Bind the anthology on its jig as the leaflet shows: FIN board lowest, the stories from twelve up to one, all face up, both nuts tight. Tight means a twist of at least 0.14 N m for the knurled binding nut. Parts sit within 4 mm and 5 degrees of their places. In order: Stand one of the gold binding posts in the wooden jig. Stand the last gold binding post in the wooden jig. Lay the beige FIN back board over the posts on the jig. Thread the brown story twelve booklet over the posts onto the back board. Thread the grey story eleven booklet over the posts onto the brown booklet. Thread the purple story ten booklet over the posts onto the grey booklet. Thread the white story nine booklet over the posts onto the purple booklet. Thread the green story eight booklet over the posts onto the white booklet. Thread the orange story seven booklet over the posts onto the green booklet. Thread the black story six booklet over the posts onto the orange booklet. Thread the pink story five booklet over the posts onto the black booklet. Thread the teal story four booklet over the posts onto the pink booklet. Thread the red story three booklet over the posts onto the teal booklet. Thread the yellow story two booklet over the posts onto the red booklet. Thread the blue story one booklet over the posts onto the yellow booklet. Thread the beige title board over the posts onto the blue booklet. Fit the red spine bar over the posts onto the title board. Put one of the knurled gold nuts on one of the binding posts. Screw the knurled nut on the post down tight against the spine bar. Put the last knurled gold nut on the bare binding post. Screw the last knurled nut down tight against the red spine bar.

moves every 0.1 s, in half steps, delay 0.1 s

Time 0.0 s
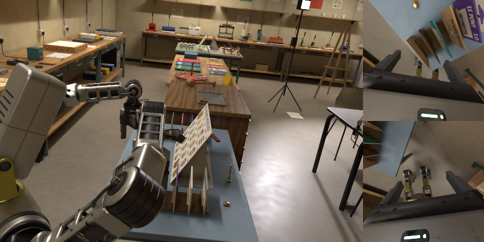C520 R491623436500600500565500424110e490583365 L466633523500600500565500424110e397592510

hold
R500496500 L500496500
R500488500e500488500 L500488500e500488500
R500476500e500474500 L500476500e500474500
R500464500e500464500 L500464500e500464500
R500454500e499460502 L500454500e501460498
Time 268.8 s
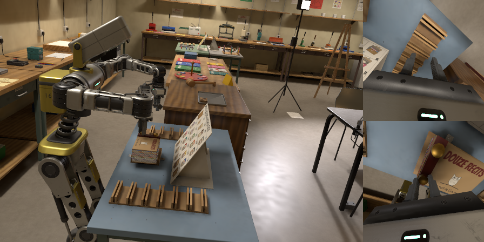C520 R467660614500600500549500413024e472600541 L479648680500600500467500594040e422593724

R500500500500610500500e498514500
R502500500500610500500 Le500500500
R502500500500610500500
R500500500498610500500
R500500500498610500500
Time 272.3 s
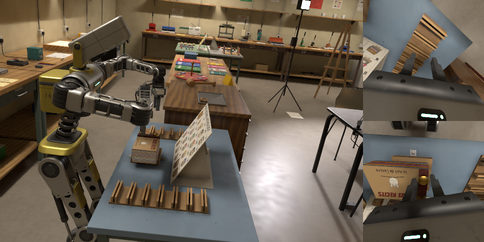C520 R468660614500600499465501594034e471608542 L479648680500600500467500594040e422593724

R500500500500390500500
R498500502500390500500
R500500500500390500500
R500500500500390500500
R500500500500392502500
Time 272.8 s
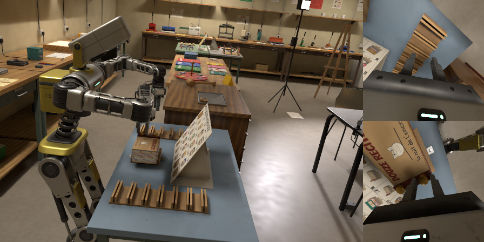C520 R468660614501600500401501516034e472604542 L479648680500600500467500594040e422593724

R498500500500390502500
R500500500500390500500
R500500500500398500500
R498500500500438500500
R500500500500478500500
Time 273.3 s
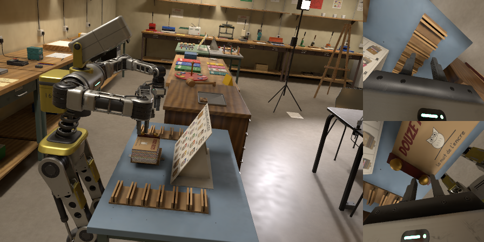C520 R468660614500600500435500424034e472602542 L479648680500600500467500594040e422593724

hold
hold
R500500500500548500466
R500500500500594500500
R500500500500608500500
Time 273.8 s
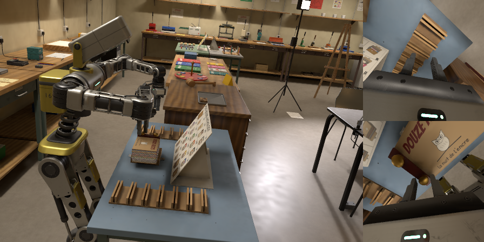C520 R468660614500600500431500427029e472602542 L479648680500600500467500594040e422593724

R500500500500610500500
R500500500500610500500
R500500500500610500500
R500500500500610500500
R500500500500610500500e498516500
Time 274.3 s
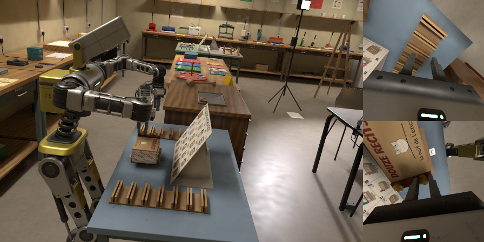C520 R468660614500600500403500523024e472604542 L480648680500600500467500594040e422593724

R500500500500610500500
R502500500500610498500
R502500500500610498500
R500500498500610500500
R500500498500610500500
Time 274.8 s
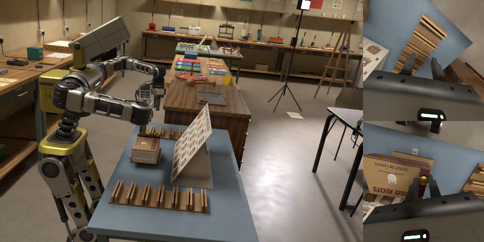C520 R468660614500600500472500596024e471608542 L479648680500600500467500594040e422593724

R500500498500610500500
R500500500500610500500
R498500500500610500500
R498500500500610500500
R500502500500604500500
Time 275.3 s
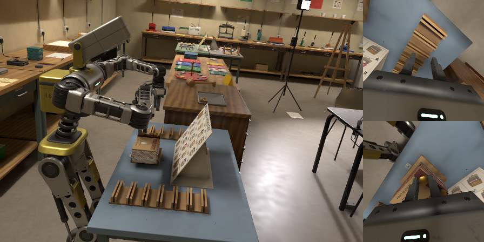C520 R468660613500600500568500573024e471611542 L480648680500600500467500594040e422593724

R500502500500566502500
hold
hold
hold
R500500500500452500510
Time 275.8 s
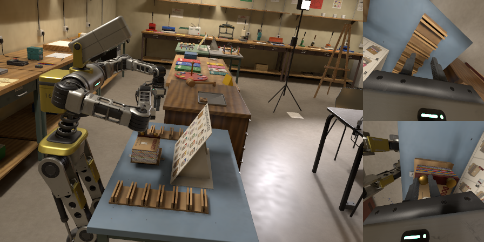C520 R468660613499600500595500532024e470613542 L479648680500600500467500594040e422593724

R500500500500404500500
R500500500500386500500
R502500500500384500500
R500500500500386500500
R500500500500394500500
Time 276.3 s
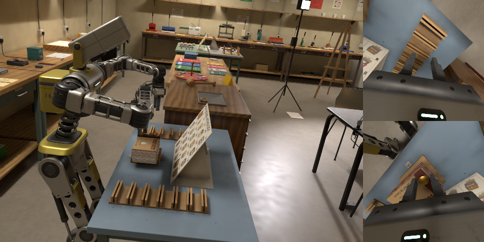C520 R468660613499600500543501590034e471610542 L479648680500600500467500594040e422593724

R500498500500434500500
R500498500500476500500
R500500500
hold
hold
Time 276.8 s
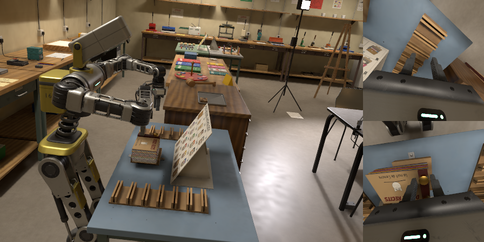C520 R468660614500600499492501600034e471608542 L479648680500600500467500594040e422593724

hold
R500500500500550500466
R500500500500598500500
R500500500500614500500e496522500
R500500500500616500500
R500500500500618500500
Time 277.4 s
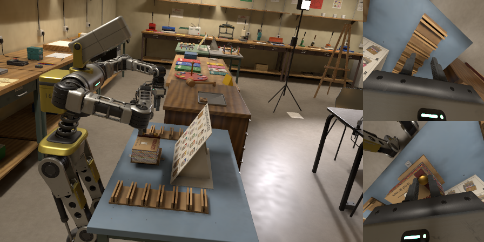C520 R468660614499600500558500582025e471611542 L479648680500600500467500594040e422593724

R500500500500610500500
R500500500498568500500
hold
R500500500500504500500
hold
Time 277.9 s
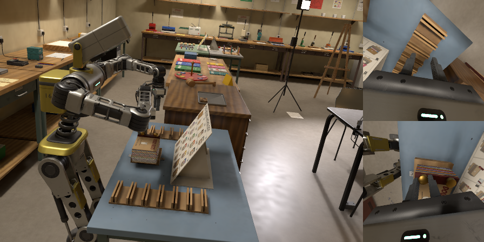C520 R468660613499600500595501532024e470614542 L480648680500600500467500594040e422593724

R500500500500502500513
hold
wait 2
R500498500
R500484500
R500468496
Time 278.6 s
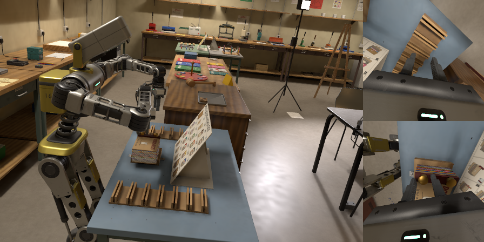C520 R468660613499600500595501531037e470614542 L479648680500600500467500594040e422593724

R510456479500502500500
R524452454498506498500e506460456
R540470413498512498500e500460416
R547490378498516498500e487474384
R541500361498518500500e471490375
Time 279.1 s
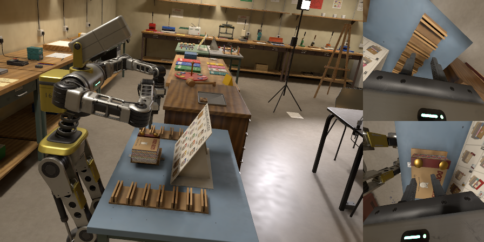C520 R473650603501600499596499526037e471606532 L479648681500600500467500594040e422593724

R531498360498518500500e457498378
R517496363498520500500
R502496366500520500500
R488496374502520502500
R480494386502520502500
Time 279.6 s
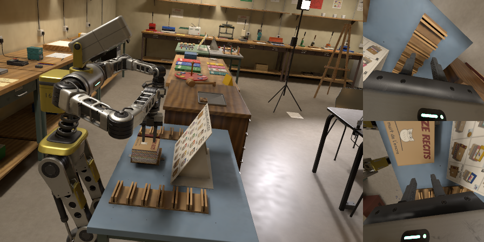C520 R480649565501600499600499508037e457605497 L480648680500600500467500594040e422593724

R480494416502516500500
R483496448502510500500
R492500477
R499500494
hold
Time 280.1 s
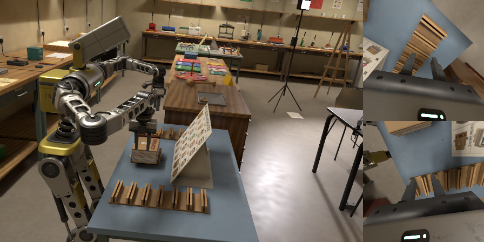C520 R475648545501600501600499496037e441603481 L479648680500600500467500594040e422593724

hold
hold
hold
hold
hold
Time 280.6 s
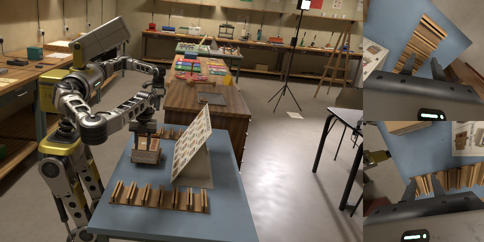C520 R475648545500600501600500496037e441603481 L479648680500600500467500594040e422593724

hold
hold
hold
hold
hold
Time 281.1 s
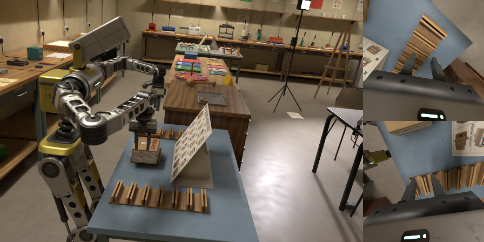C520 R475648545500600501600500496037e442603481 L479648680500600500467500594040e422593724

done
